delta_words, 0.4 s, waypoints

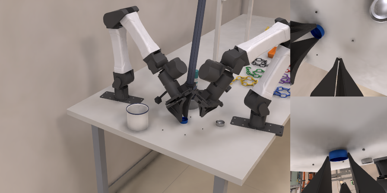R 141 736 1237, 51 74 -44, 65 0 76, 34. L 210 684 1173, -50 86 2, 59 36 -72, 4. Camera 1553, -1 46 89, 100 1 0

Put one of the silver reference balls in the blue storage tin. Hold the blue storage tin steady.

R tipaway 0 close 2 L left 23 down 13 away 39 tipaway 19 ccw 3 tipleft 10 close 1
